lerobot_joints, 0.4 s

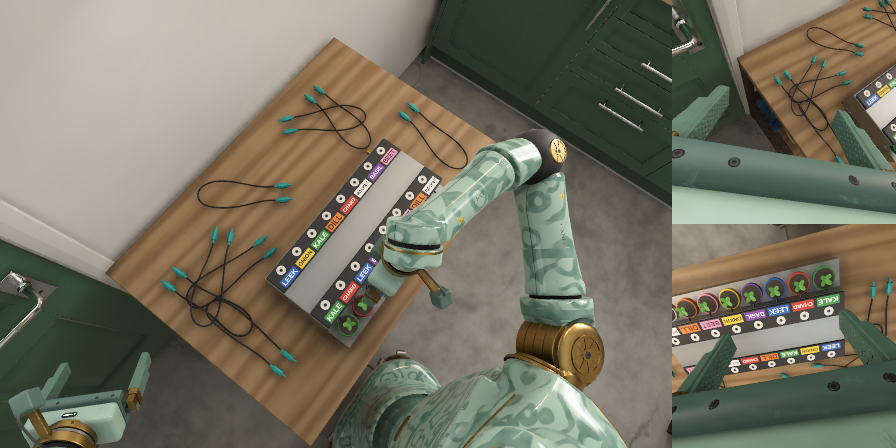R joints 120 49 -82 124 -110 127 -147, 365 -190 272, 0 0 -100, 0 100 0, 110. L joints 116 50 -89 85 -92 69 -29, 633 208 316, 49 -51 -70, -72 -70 1, 110. Torso joints 295. Base. Camera 373 21 1030, 15 -29 -95, -80 -59 5
{"right_j1.pos": 120.3, "right_j2.pos": 49.2, "right_j3.pos": -81.6, "right_j4.pos": 124.2, "right_j5.pos": -109.5, "right_j6.pos": 127.3, "right_j7.pos": -146.6, "right_grip.pos": 100, "left_j1.pos": 115.6, "left_j2.pos": 49.5, "left_j3.pos": -89.5, "left_j4.pos": 85.5, "left_j5.pos": -91.8, "left_j6.pos": 69.2, "left_j7.pos": -28.7, "left_grip.pos": 100, "t1.pos": 294.5, "forward.pos": 0.0, "left.pos": 0.0, "turn_left.pos": 0.0}

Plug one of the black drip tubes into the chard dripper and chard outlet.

{"right_j1.pos": 124.2, "right_j2.pos": 50.2, "right_j3.pos": -82.3, "right_j4.pos": 126.8, "right_j5.pos": -106.6, "right_j6.pos": 125.5, "right_j7.pos": -143.9, "right_grip.pos": 100, "left_j1.pos": 111.7, "left_j2.pos": 51.3, "left_j3.pos": -79.8, "left_j4.pos": 89.5, "left_j5.pos": -99.1, "left_j6.pos": 74.3, "left_j7.pos": -26.9, "left_grip.pos": 100, "t1.pos": 251.6, "forward.pos": 0.0, "left.pos": 0.0, "turn_left.pos": 0.0}
